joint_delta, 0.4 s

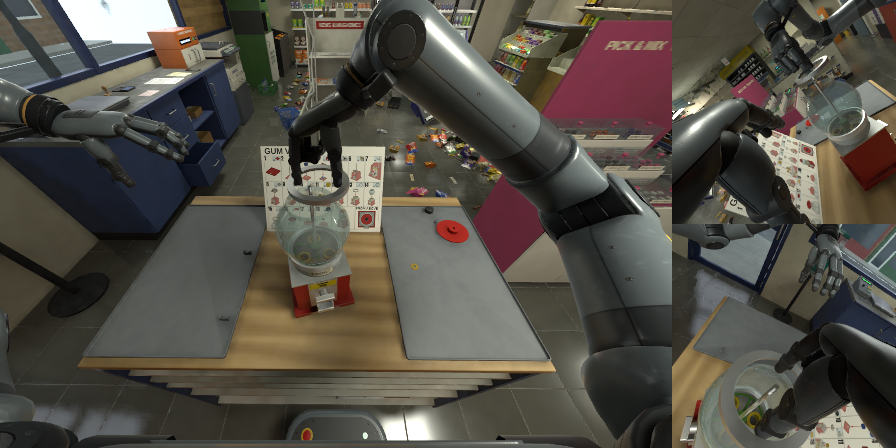R joints 74 45 -36 111 100 -84 6, 473 37 397, -12 2 -99, 22 98 -1, 38, tips 19 6 126, 26 78 129, 6 44 75, -13 40 67. L joints 32 63 17 88 120 -103 -47, 521 362 382, 8 -40 -91, -19 90 -40, 96, tips 17 18 119, 29 -110 122, 6 -112 122, -18 -112 118. Torso joints 749. Base. Head 0 46. Camera 131 1 625, 70 0 -72, 0 -100 0

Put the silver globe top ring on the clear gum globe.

R488484459496464538490558t497453479i505554479m500500499r500500500 L500500501499501500500500t500501500i500497499m500500500r500500500
